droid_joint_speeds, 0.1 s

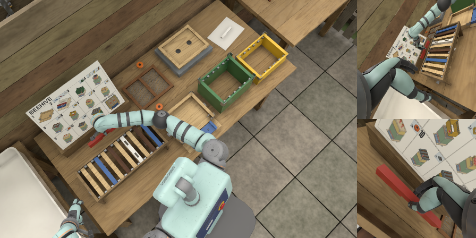R joints 91 23 -53 52 90 -107 92, 660 -52 129, -35 9 -93, 90 -23 -36, 14, tips 12 26 104, 17 52 105, 3 53 105. L joints 57 78 11 114 150 -128 51, 427 301 382, 0 0 -100, -70 72 0, 66, tips 13 0 105, 18 -79 105, 4 -78 105. Torso joints 156. Base. Camera 44 133 1740, 19 -27 -94, -83 -56 -1

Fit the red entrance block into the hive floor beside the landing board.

[-0.01, 0.02, 0.01, 0.02, 0.01, 0.00, -0.01, 1.00, 0.000, 0.000, 0.000, 0.000, 0.000, 0.000, 0.000, 0.000, 0.000, 0.05, 0.00, -0.05, 0.01, -0.01, 0.01, 0.02, 0.18, 0.000, 0.000, 0.000, 0.000, 0.000, 0.000, 0.000, 0.000, 0.000, 0.000, -0.013, -0.058, 0.00]
